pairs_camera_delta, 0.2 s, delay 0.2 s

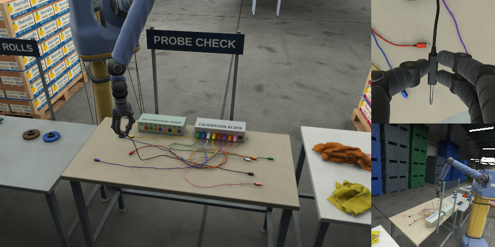R -323 43 1706, 0 85 53, -70 38 -61, 7, tips 0 -15 175, 15 14 177, -15 15 177. Base. Camera 1123, 0 -84 -54

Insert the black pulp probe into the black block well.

position x=+0 y=+0 z=+0 rotation rx=+0.0 ry=+0.0 rz=+0.1 grip=-7 thumb thumb_x=+0 thumb_y=+30 thumb_z=-17 index index_x=+0 index_y=-24 index_z=-12 middle middle_x=+0 middle_y=-23 middle_z=-11 | base forward=+60 left=-9 turn_left=-2.2
